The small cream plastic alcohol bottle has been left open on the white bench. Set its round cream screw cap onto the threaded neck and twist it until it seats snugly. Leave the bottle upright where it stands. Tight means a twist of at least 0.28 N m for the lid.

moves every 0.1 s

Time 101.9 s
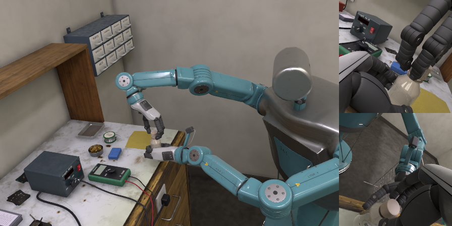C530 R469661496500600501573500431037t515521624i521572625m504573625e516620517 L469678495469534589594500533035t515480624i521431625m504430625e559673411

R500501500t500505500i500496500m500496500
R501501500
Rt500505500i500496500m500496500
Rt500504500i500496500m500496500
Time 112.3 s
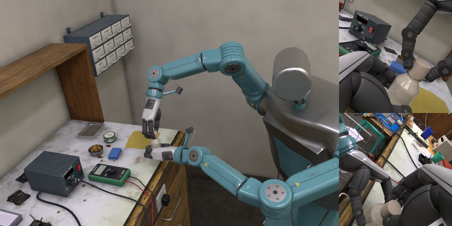C530 R469662496500600500453500412019t511528624i522561625m503562626e544597506 L469678495470534589595500532035t515479624i521430626m505429626e559672411

Rt501499500i500502500m500501500
R499500500t502499500i500502500m500502499 Lt504469491
R499499500t502498500i500502500
R500494500t502492500i499509500m500510499
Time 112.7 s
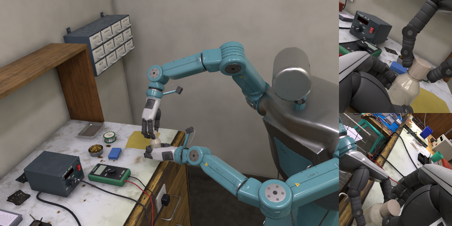C530 R469662496500600500452500412024t512526624i523565625m503564625e544597506 L469678495469534589594500533035t516480624i521431625m504430625e559673412

R500487501500500501500t502488500i499517500m500514500e503501496
R501478503499498503500t502485500i499521500m501518500e505501493 L500502500500500499500
R502474504498495506500i499513500e507501492 L500502500
R503473507497493510500i499505500e507501492
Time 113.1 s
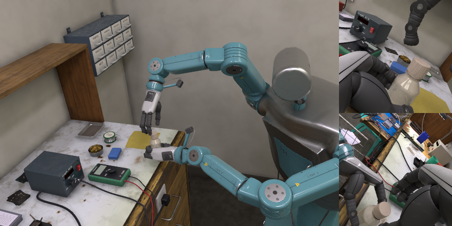C530 R469653497495600499455497411057t514512624i522585625m504582625e546598503 L469678495469534589594500533034t516480624i521431625m504431625e559673412

R503476508496491512500e507502492
R503478510496490514500i500499500m500501500e506501494
R503479511496490514500e504500497
R503480512497491513500e502499500
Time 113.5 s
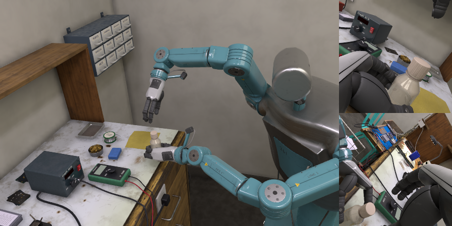C530 R470643501476597492470485406060t514509624i521585625m504584625e549598501 L469678495469534589594500533034t516480624i521431625m504431625e559673411

R502483511497492511500e501499501
R502488509498495507500e500499502
R501493506499497504500e499499501
hold
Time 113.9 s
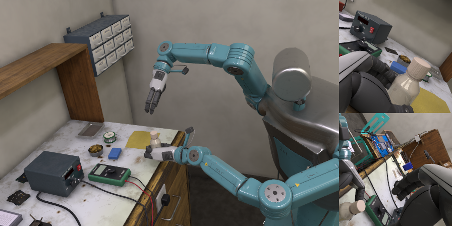C530 R470637504466593487480479404060t514509624i521585625m504584625e549597501 L469678495469534589594500533034t516480624i521431625m504431625e559673411

L500502500
R500501500500500500500
hold
hold
